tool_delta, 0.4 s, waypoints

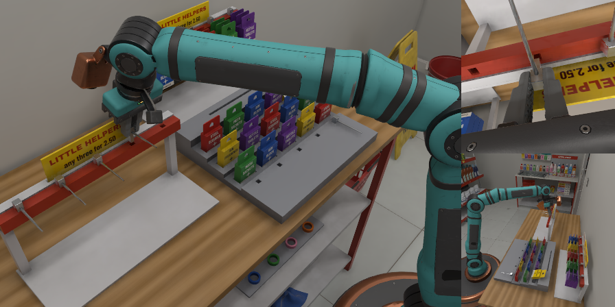R -196 614 743, -21 96 20, -69 0 -73, 13. Camera 854, 1 68 74, 100 -2 0

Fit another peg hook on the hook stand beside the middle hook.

R508500524500497500487
